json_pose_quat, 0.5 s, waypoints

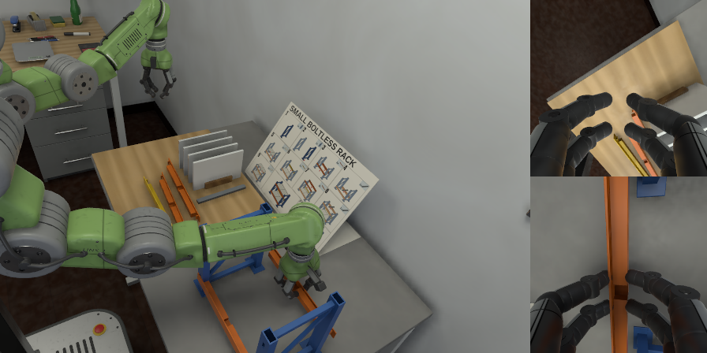R 605 -321 71, 16 0 -99, -99 -1 -16, 12, tips 19 -14 145, 18 15 146, -18 14 146, -18 -14 145. L 517 413 238, 0 0 -100, 84 -55 0, 14, tips 18 15 147, 18 -15 147, -18 -14 147, -18 15 146. Base. Camera 176 -666 872, 46 60 -65, 85 -51 13
{"right": {"position": [0.605, -0.321, 0.071], "rotation": [0.055, -0.707, 0.703, -0.056], "gripper": 0.012, "thumb": [0.019, -0.014, 0.145], "index": [0.018, 0.015, 0.146], "middle": [-0.018, 0.014, 0.146], "ring": [-0.018, -0.014, 0.145]}, "left": {"position": [0.517, 0.413, 0.238], "rotation": [0.001, 0.879, 0.476, 0.000], "gripper": 0.014, "thumb": [0.018, 0.015, 0.147], "index": [0.018, -0.015, 0.147], "middle": [-0.018, -0.014, 0.147], "ring": [-0.018, 0.015, 0.146]}, "base": [0.000, 0.000, 0.000]}

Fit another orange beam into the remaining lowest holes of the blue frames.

{"right": {"position": [0.602, -0.320, 0.062], "rotation": [0.054, -0.708, 0.702, -0.055], "gripper": 0.000, "thumb": [0.019, 0.007, 0.135], "index": [0.018, -0.018, 0.127], "middle": [-0.018, -0.018, 0.126], "ring": [-0.018, 0.015, 0.130]}, "left": {"position": [0.518, 0.414, 0.238], "rotation": [0.002, 0.879, 0.476, -0.001], "middle": [-0.018, -0.015, 0.146], "ring": [-0.018, 0.014, 0.146]}}
